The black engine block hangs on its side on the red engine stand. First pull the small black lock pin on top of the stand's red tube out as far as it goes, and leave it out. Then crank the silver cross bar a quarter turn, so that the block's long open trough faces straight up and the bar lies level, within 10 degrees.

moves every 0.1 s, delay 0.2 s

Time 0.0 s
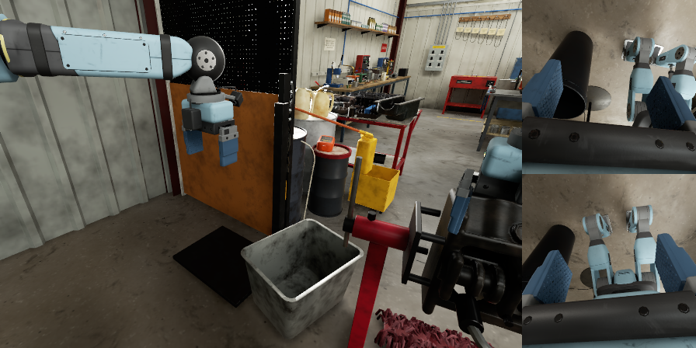C524 R571549306500600500576500436094e634518230 L474547373500600500576500436094e381497335

hold
R500502500 L500502500
R500506500e500506500 L500506500e500506500
R500512500e500512500 L500512500e500513500
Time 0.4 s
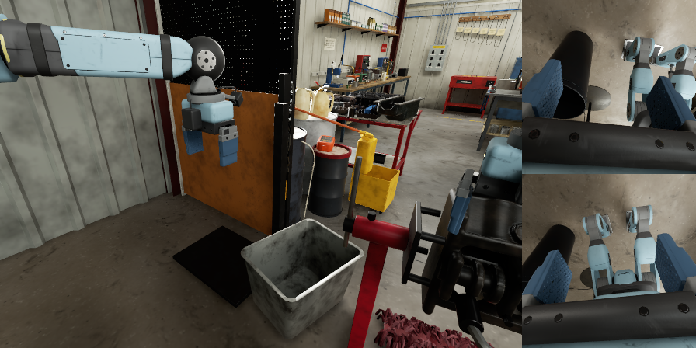C524 R571549306500600500576500436094e634518230 L474547373500600500576500436094e381497335

R500517500e500518500 L500518501e500518500
R500522500e500521500 L500522501e500520500
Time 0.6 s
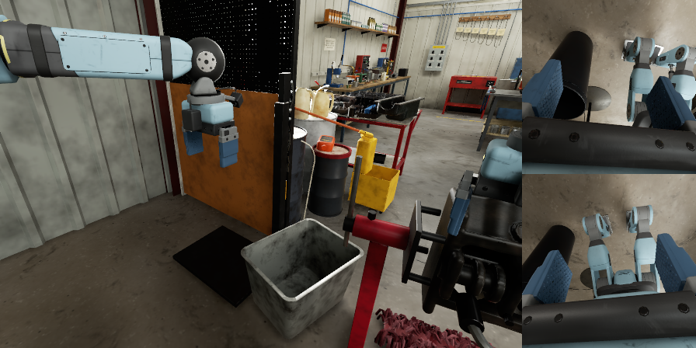C524 R571549306500600500576500436094e634518230 L474547373500600500576500436094e381496335

R500527500e501524500 L500526500e500522501
R500524500e500522500 L500524500e500521501
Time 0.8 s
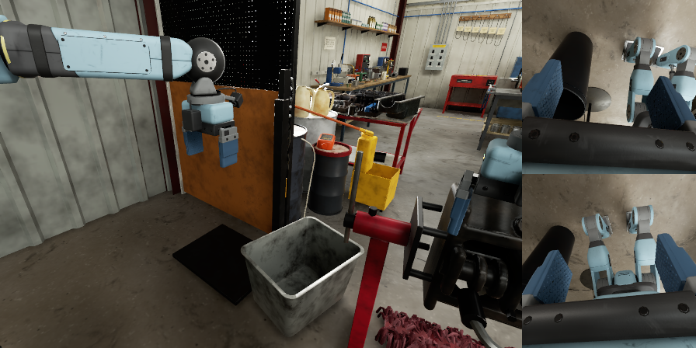C524 R571549306500600500576500436094e634518230 L474548373500600500576500436094e381497335

R500520501e500520500 L500520500e500520500
R500519500e500520500 L500519499e500520500
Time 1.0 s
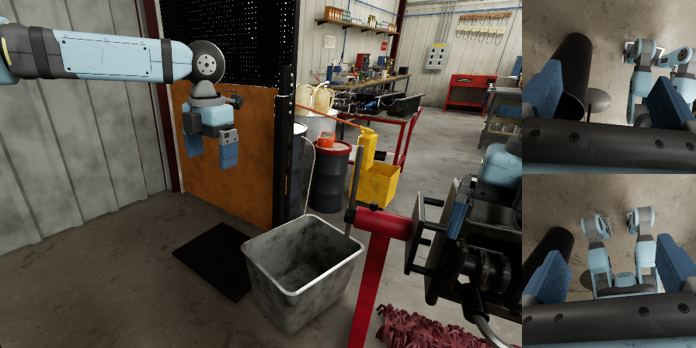C524 R571551306500600500576500436094e635518230 L474549373500600500576500436094e381496335

R500518500e500519500 L500518500e500520500
R500518500e500519500 L500519500e500519500
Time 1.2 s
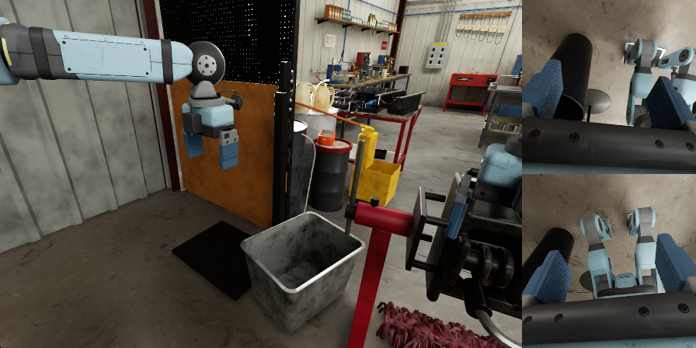C524 R571551306500600500576500436094e635518230 L474549373500600500576500436094e381496335

R500520500e500519500 L500520500e500519500
R500519500e500519500 L500518500e500519500
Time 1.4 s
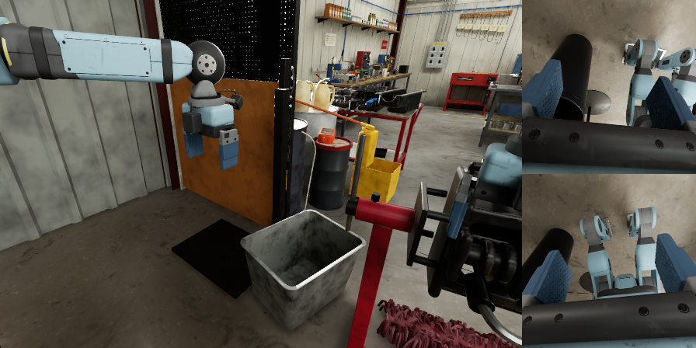C524 R571550306500600500576500436094e635518230 L474549373500600500576500436094e381497335

R500518500e500519500 L500518500e500519500
R500519500e500519500 L500519500e500519500
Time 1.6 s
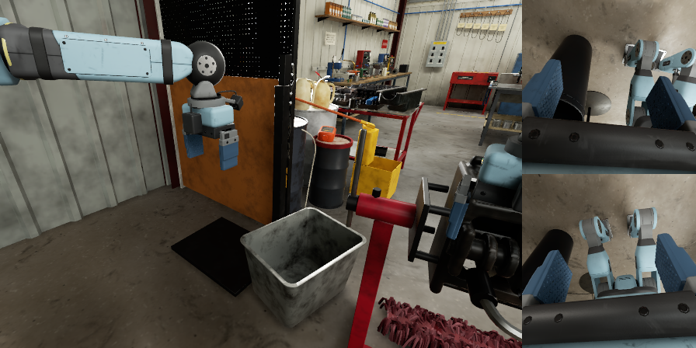C524 R571551306500600500576500436094e635518230 L474549373500600500576500436094e381497335

R500520500e500519500 L500520500e500519500
R500519500e500519500 L500519500e500519500
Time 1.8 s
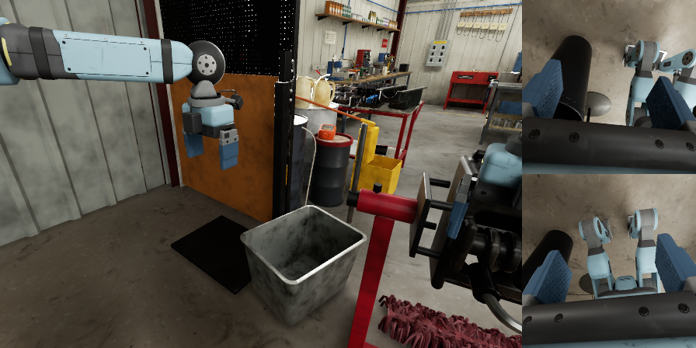C524 R571550306500600500576500436094e635518230 L474549373500600500576500436094e381497335

R500518500e500519500 L500518500e500519500
R500518500e500519500 L500518500e500519500
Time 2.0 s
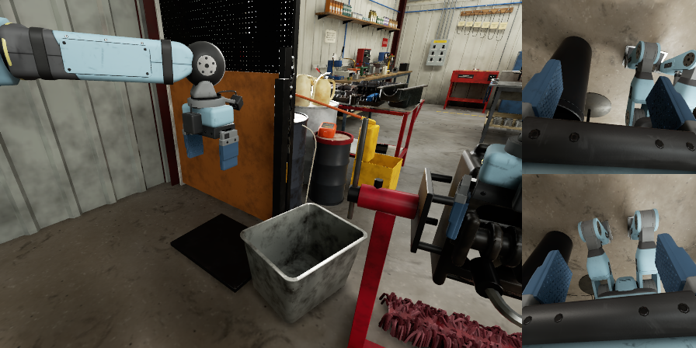C524 R571551306500600500576500436094e635518230 L474549373500600500576500436094e381497335

R500516500e499517500 L500516500e500518499
R500511500e499514500 L500511500e500516498
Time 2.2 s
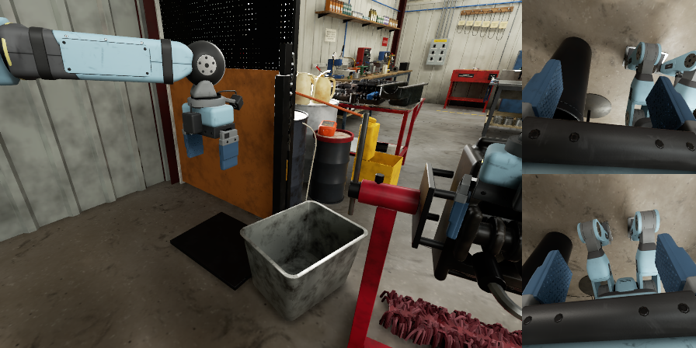C524 R571550306500600500576500436094e635518230 L474549373500600500576500436094e381497335

R500505500 L500505500
hold
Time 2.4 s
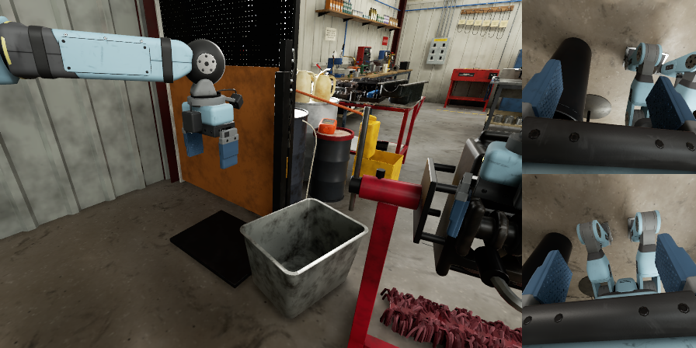C524 R571549306500600500576500436094e634518230 L474548373500600500576500436094e381496335

hold
hold
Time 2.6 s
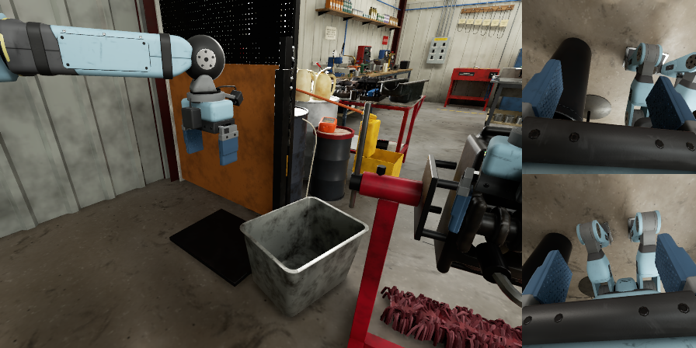C524 R571548306500600500576500436094e634518230 L474547373500600500576500436094e381497335

hold
hold
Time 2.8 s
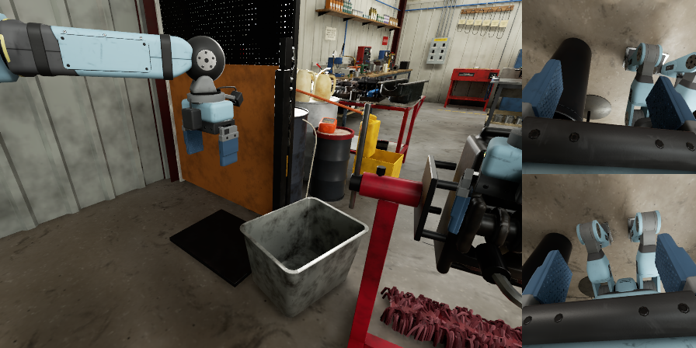C524 R571549306500600500576500436094e634518230 L474547373500600500576500436094e381497335

L499501500
L497501502501499500500
L494501504501498499500
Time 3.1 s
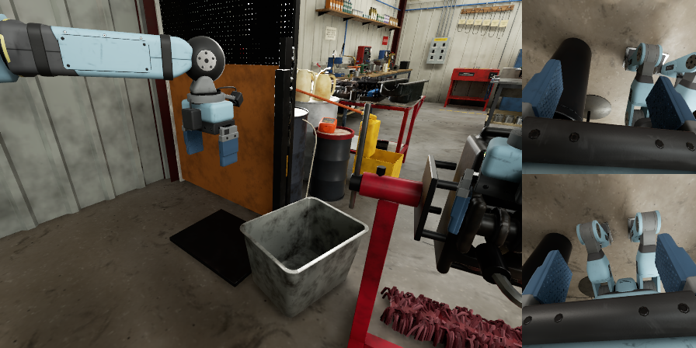C524 R571549306500600500576500436094e634518230 L474547373500600500576500436094e381497335

L490502506501497499500
L486504508502496499500
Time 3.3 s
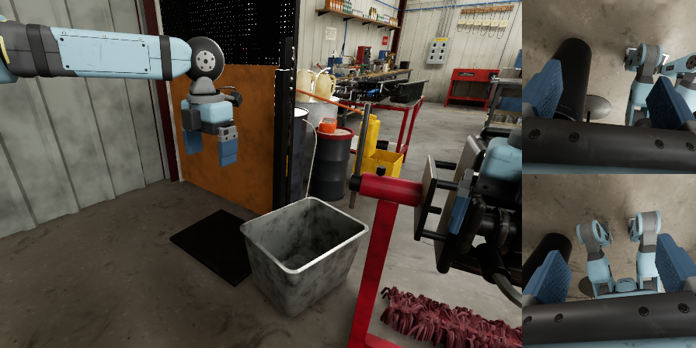C524 R571549306500600500576500436094e634518230 L474547373500600501577501436094e381498335

L483505510503496498500e486514495
L481507511503495498500
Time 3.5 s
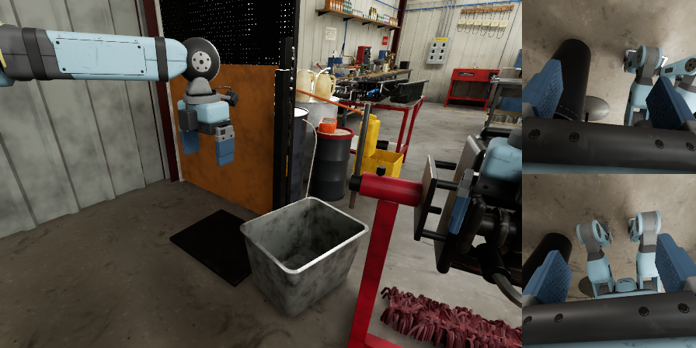C524 R571549306500600500576500436094e634518230 L472547374501600501578500437094e379500334

L480508511504494498500
L479511512504494498500
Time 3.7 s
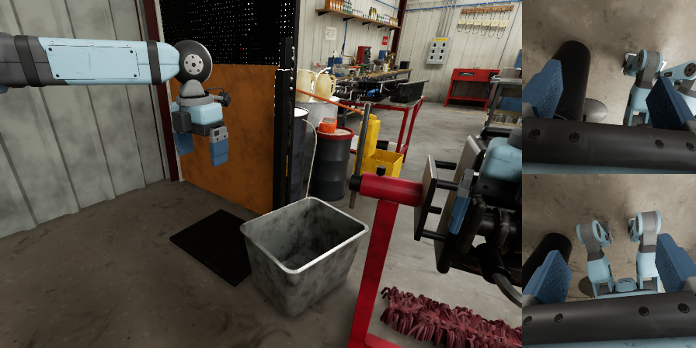C524 R571549306500600500576500436094e634518230 L468549377502600504580500440094e375503333

L480514512504494497500e483529496
L483516512504494497500e485531497
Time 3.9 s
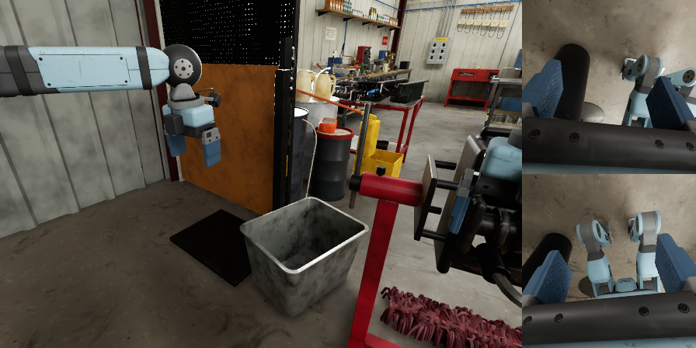C524 R571549306500600500576500436094e634518230 L463550379504600507583500444094e371508332

L487518512504494497500e488536500
L492521511504495497500e490540502
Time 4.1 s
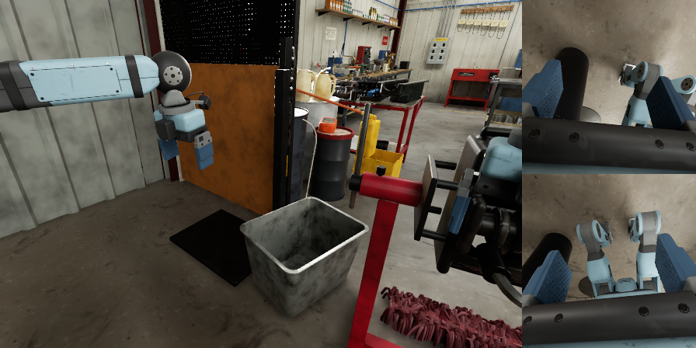C524 R571549306500600500576500436094e634518230 L460553381505599509585500447094e367515331

L497522511504496497500e495541505
L503522510504497497500e500542508
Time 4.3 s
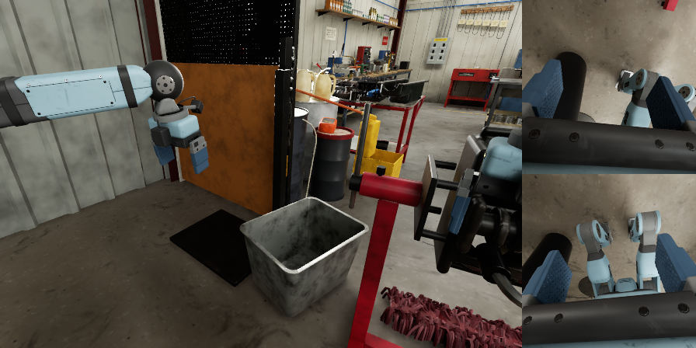C524 R571548306500600500576500436094e634518230 L456557385508599513588499452094e364523331

L510522509504497497500e504543509
Re500500500 L516520508505498496500e509541512
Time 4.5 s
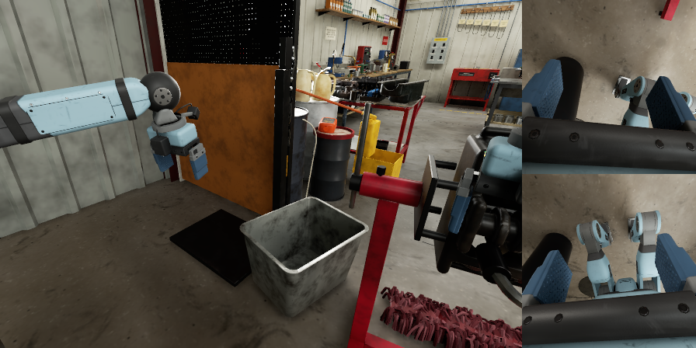C524 R571548306500600500576500436094e634518230 L455562387510598516589498455094e363532332

L523518506505500496500e513538514
L530513505506501497500e519536517
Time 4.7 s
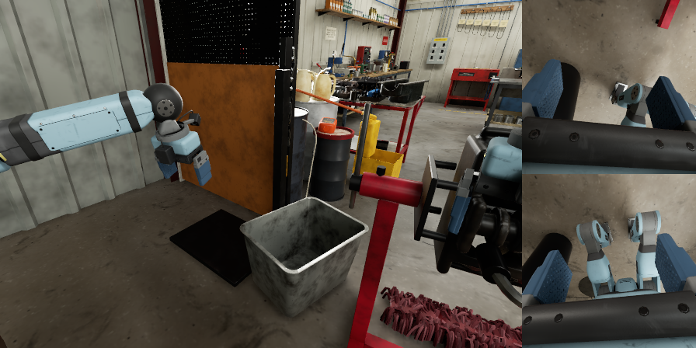C524 R571549306500600500576500436094e634518230 L457567389512597520590497457094e364542335

L534510504506501497500e524531519
L537508502506502497500e527528519
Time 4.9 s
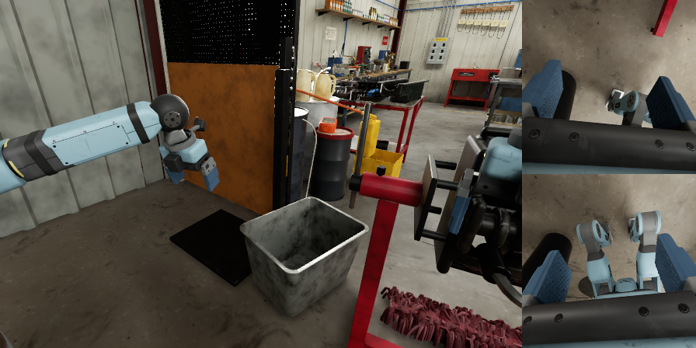C524 R571549306500600500576500436094e634518230 L462571391515596523590496457094e367551338

L539503500507503497500e529523519
L540499499508503497500e528517518
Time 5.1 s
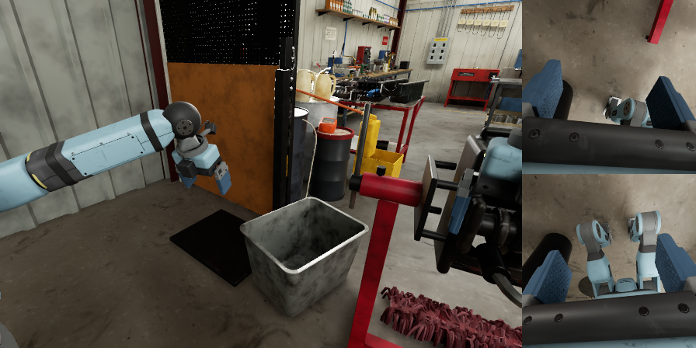C524 R571549306500600500576500436094e634518230 L469574392518595528590496456094e372558342

L540496498508503498500e529513518
L539493496507503498500e529510517
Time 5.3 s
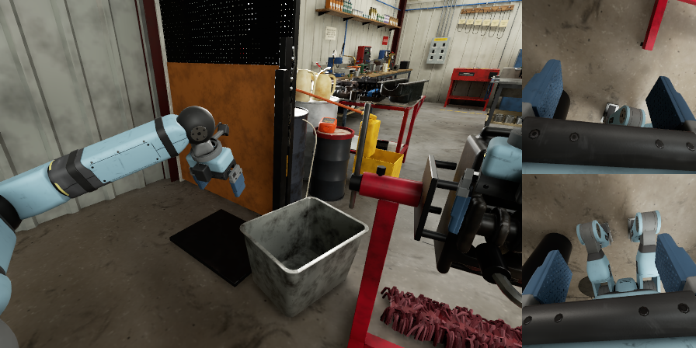C524 R571549306500600500576500436094e634518230 L478575392520593532589496454094e379564346

L536492495507503498500e527507515
L532491495507503498500e525504513
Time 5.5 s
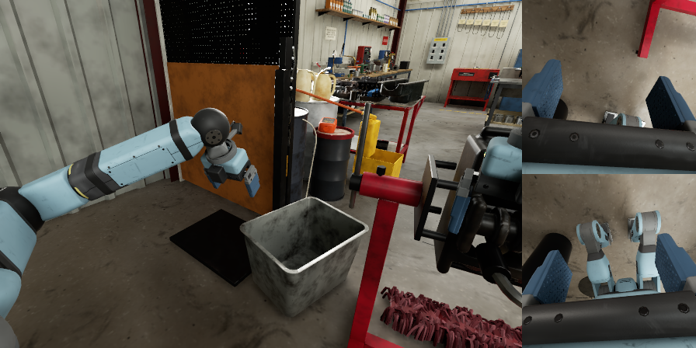C524 R571548306500600500576500436094e634518230 L487574391522590537588498452094e386567350

L528491495507503498500e522501511
L524491495506503499500e518501509
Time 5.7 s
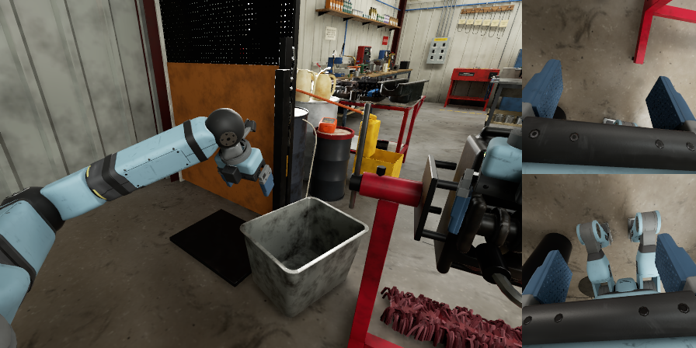C524 R571549306500600500576500436094e634518230 L495572390525588541586499450094e392568354

L519492495504502499500e515501507
L514495496503501499500e511499505
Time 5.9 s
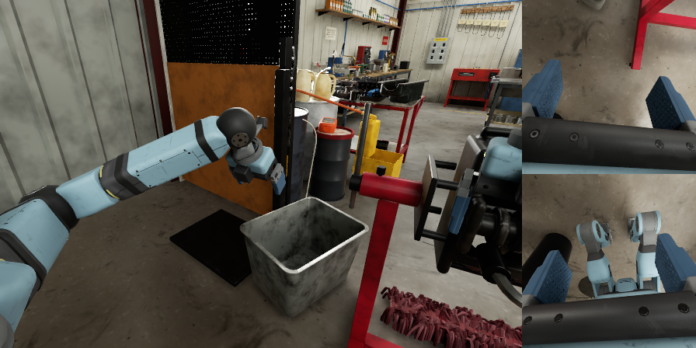C524 R571549306500600500576500436094e634518230 L502570389527585545585501448094e398569357

L509497498502501499500e506499503
L504499499
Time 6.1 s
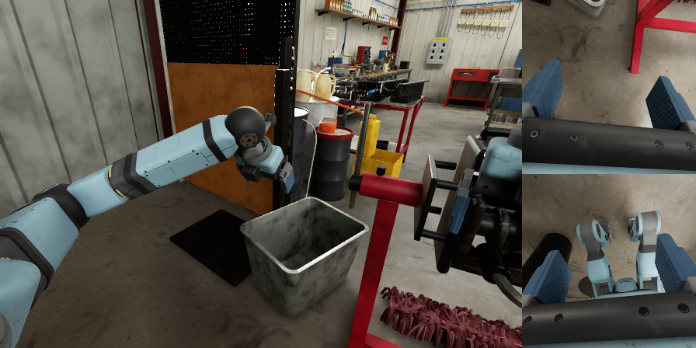C524 R571549306500600500576500436094e634518230 L505568388528584547585502447094e401569358

hold
hold
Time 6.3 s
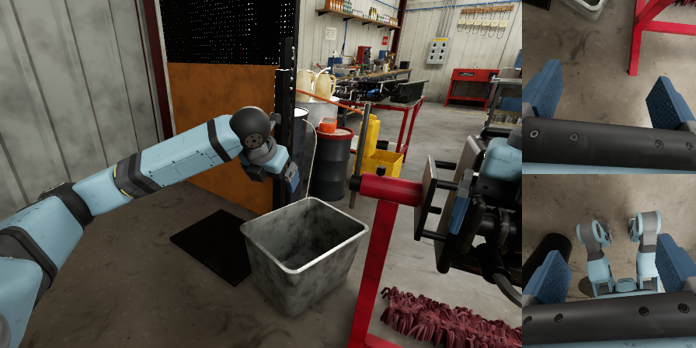C524 R571549306500600500576500436094e634518230 L508567387529582549584503446094e403569359

L505499502501500500464
L513498504502500499500
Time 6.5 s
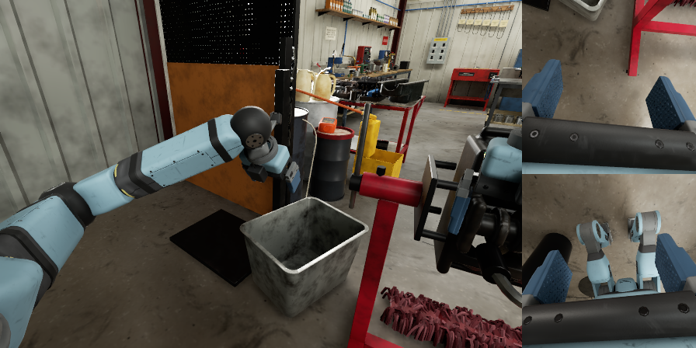C524 R571549306500600500576500436094e634518230 L508567387529582549584503446094e403569359

L524498508503499498500
L534498512504499497500
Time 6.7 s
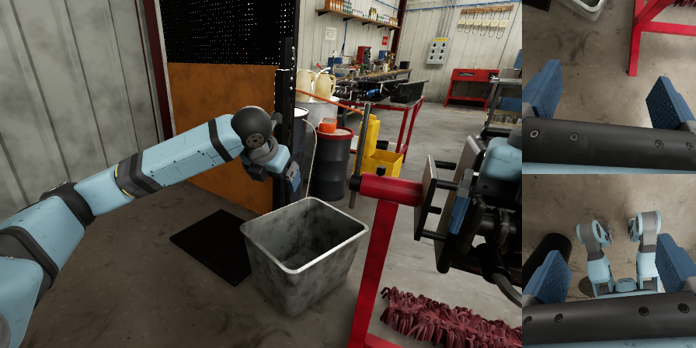C524 R571549306500600500576500436094e634518230 L509567387529582549584503446094e404569359

L542497514504499497500
L546496516505499497500
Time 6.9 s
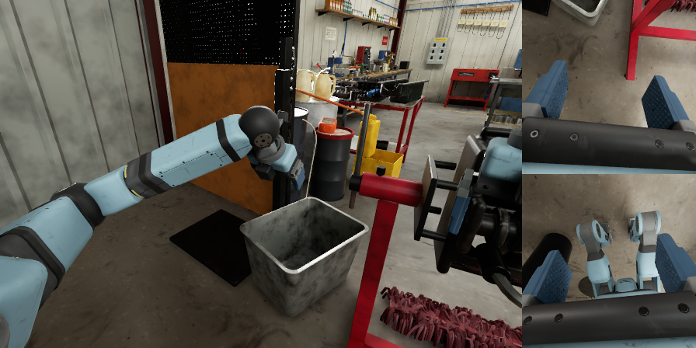C524 R571549306500600500576500436094e634518230 L514566389530580551584503447072e410570361

L547497517506499496500
L547497518506499496500e542499506
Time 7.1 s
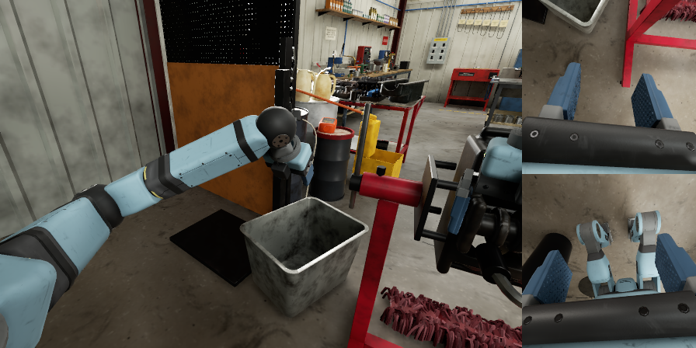C524 R571549306500600500576500436094e634518230 L524566392531578554585502447058e419572363

L548498518506499496500
R500500500 L548497519506499496500
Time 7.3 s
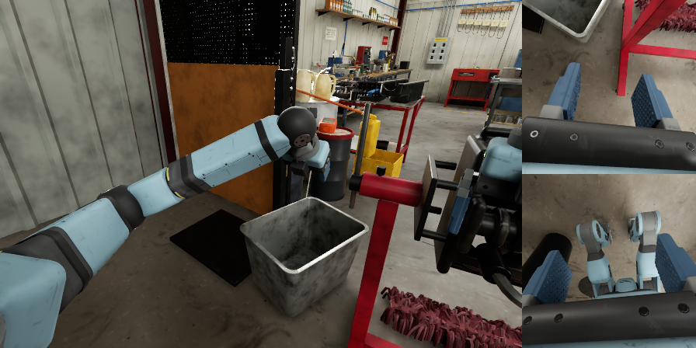C524 R571549306500600500576500436094e634518230 L534565396533575557585502448058e429573365

L547498519506499496500
L546500520506498496500
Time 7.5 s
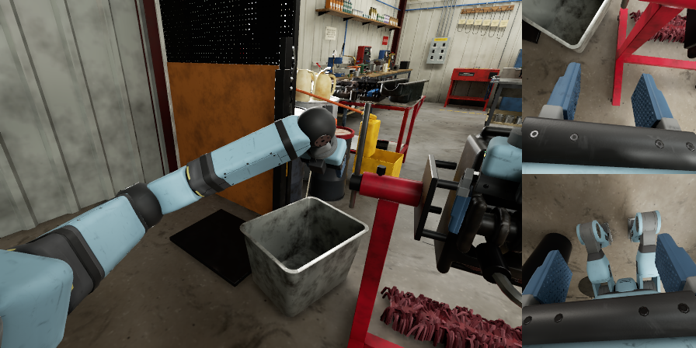C524 R571548306500600500576500436094e634518230 L545564400534572561586502449058e438572366

L546501522506498496500
L545503523506499496500e539496495
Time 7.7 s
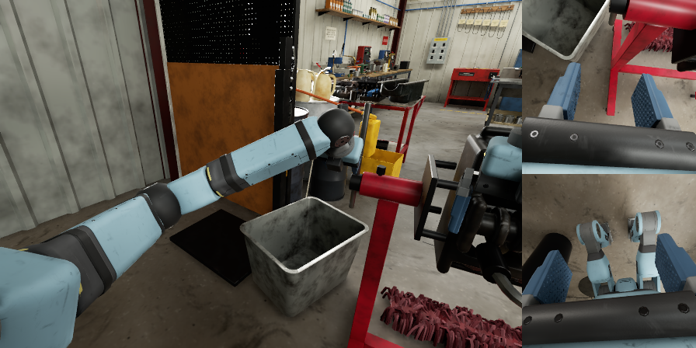C524 R571548306500600500576500436094e634518230 L555564405536568564586502450058e448572365

L543506525506499496500e537494494
L540507528506499496500
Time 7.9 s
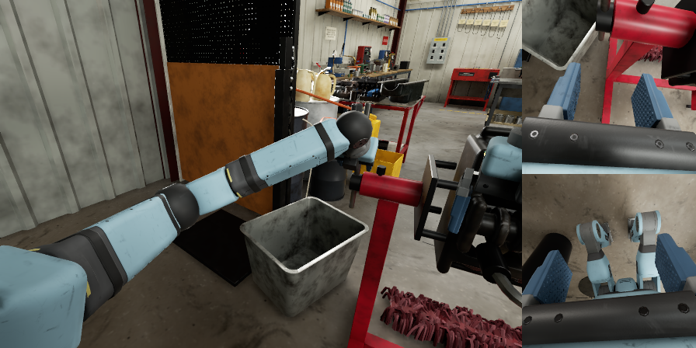C524 R571548306500600500576500436094e634518230 L563564408536565567587501451058e457572364

L537512531505499496500
L533516533505499496500
